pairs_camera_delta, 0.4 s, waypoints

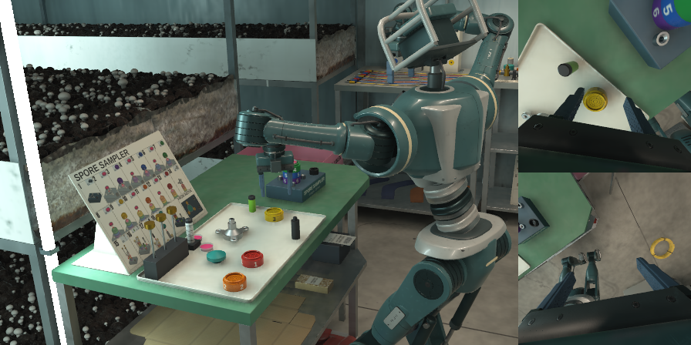R 478 -324 2152, 6 94 33, 72 -27 64, 110. L 53 57 1958, 6 94 34, 100 -8 3, 71. Base. Camera 1653, -6 -94 -34

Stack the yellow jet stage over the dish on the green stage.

R: position x=+0 y=+0 z=+0 | L: position x=-11 y=+31 z=-27 rotation rx=-0.8 ry=-4.9 rz=-1.6 | base forward=+0 left=+0 turn_left=+0.0
